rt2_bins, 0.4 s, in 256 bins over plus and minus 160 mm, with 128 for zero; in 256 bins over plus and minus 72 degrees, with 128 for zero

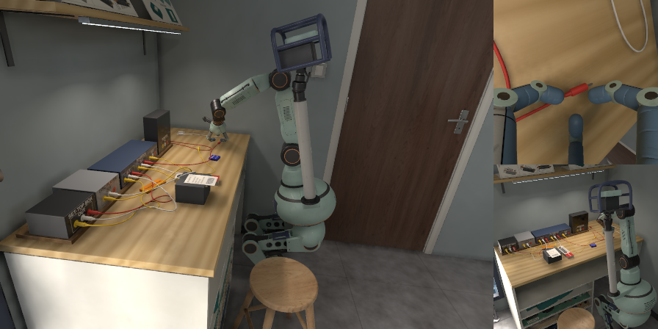R 407 -173 37, 7 -55 -83, -81 -52 28, 32, tips 0 -24 133, 22 12 133, -21 12 133. Base. Camera 155 1435 569, 4 -92 -39, -99 -7 7

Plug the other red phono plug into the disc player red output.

0 128 118 104 128 128 128 223 128 133 128 122 125 128 134 125 128 128 128 128
